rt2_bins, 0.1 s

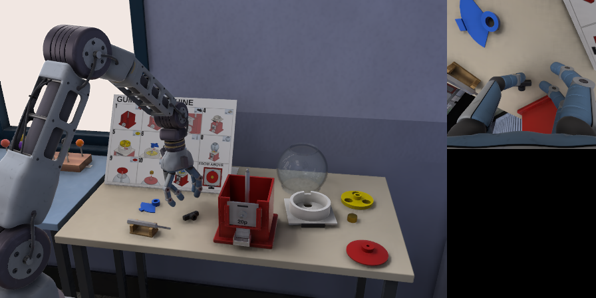R 811 -207 52, -8 -9 -99, 75 -66 0, 42, tips 0 0 147, 18 57 147, -18 41 147, -18 -41 147. Base. Camera -303 -575 728, 89 19 -41, 20 -98 -1

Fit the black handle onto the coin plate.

0 125 125 126 128 128 130 171 128 128 128 128 128 128 128 128 128 128 128 128 128 128 128
